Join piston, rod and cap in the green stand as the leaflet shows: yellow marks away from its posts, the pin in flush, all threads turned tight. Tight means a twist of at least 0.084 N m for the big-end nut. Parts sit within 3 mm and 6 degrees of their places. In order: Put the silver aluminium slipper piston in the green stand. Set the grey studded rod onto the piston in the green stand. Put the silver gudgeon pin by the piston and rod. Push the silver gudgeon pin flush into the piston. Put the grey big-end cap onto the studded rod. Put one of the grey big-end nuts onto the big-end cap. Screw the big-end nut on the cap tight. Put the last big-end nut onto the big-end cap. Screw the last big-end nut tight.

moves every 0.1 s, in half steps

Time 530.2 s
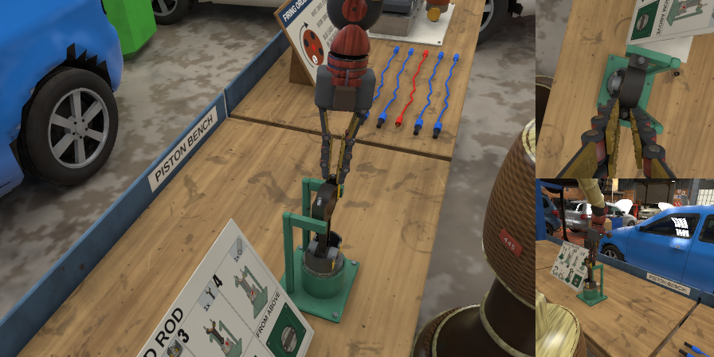C540 R522631414491598482402495522012e613500429

R504498500490606479500
R505498498490606479500
R505498498490604479500
R505496498490604479500
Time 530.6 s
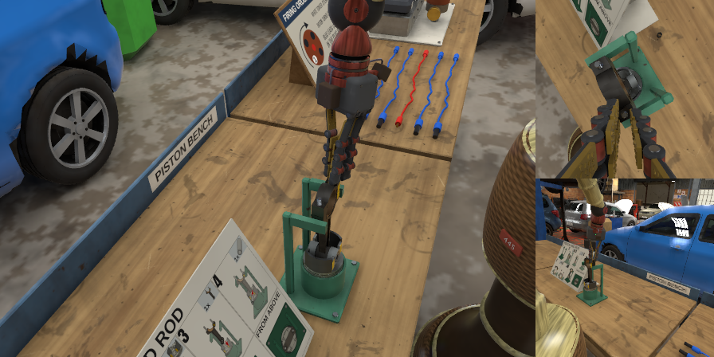C540 R522631413491598482447511584012e612500428

R504496497490604479500
R504496497489604481500
R504496497489606481500
R502496496489606481500
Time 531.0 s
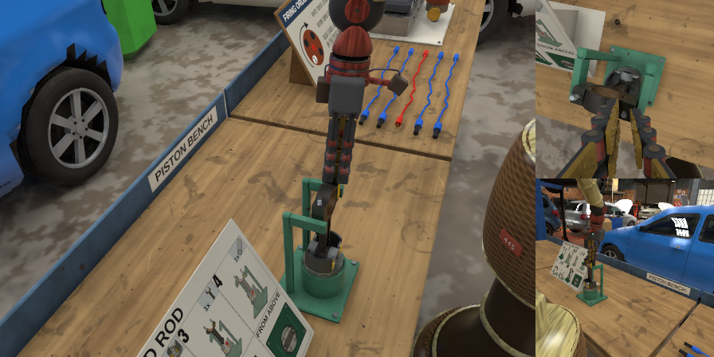C540 R522631413492598483524519595012e612499428

R501498498489604481500
R501498498489604481500
R501498498489606481500
R500498500489606481500
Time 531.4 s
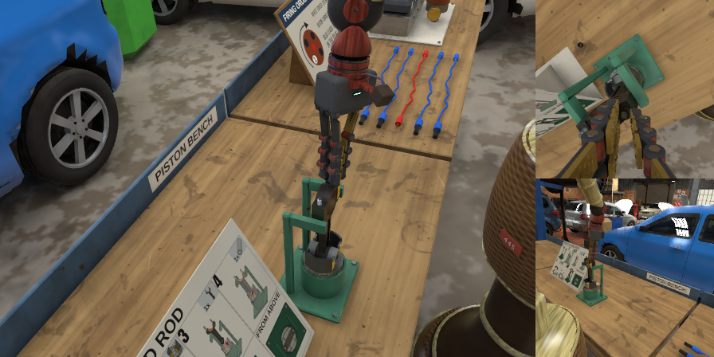C540 R522631412492598482586516548012e612499428

R500498500489604481500
R500498500490604479500
R499498502492602480510
R499498502492590485509
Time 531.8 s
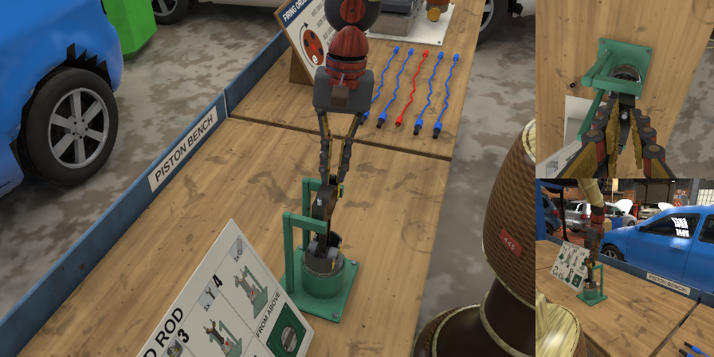C540 R521631412492598482596503474012e611498428

R502498501493572488500
R502498501497542492500
R500498500499514497500
R500496500
